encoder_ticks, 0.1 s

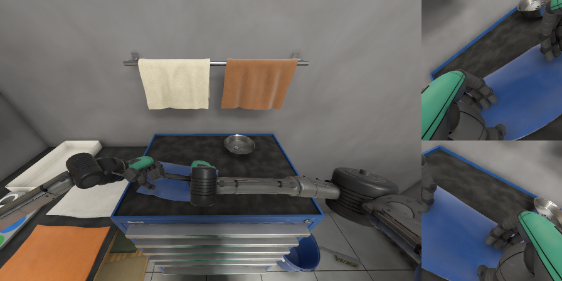R joints 64 24 -84 122 21 -93 99, 396 57 162, 13 19 -97, 99 -10 11, 33, tips 15 23 125, 21 70 125, 4 71 126, -13 72 121, -28 73 109. L joints 4 66 -15 132 51 -56 35, 411 195 158, 4 -21 -98, -96 27 -10, 32, tips 15 -23 124, 21 -71 125, 4 -71 125, -13 -71 122, -27 -73 109. Torso joints 359. Base. Head 0 36. Camera 101 0 578, 79 0 -61, 0 -100 0
2776,2321,1091,3433,2285,984,3173,33,15,23,125,21,70,125,4,71,126,-13,72,121,-28,73,109,2095,2796,1881,3549,2629,1415,2442,32,15,-23,124,21,-71,125,4,-71,125,-13,-71,122,-27,-73,109,359,0,0,2048,2047,2458

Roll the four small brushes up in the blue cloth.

2769,2306,1082,3428,2273,977,3181,33,15,23,125,21,70,125,4,70,126,-13,71,121,-28,73,109,2088,2795,1882,3547,2632,1427,2438,32,15,-23,124,21,-71,125,4,-71,125,-13,-71,122,-27,-73,109,359,0,0,2048,2046,2458
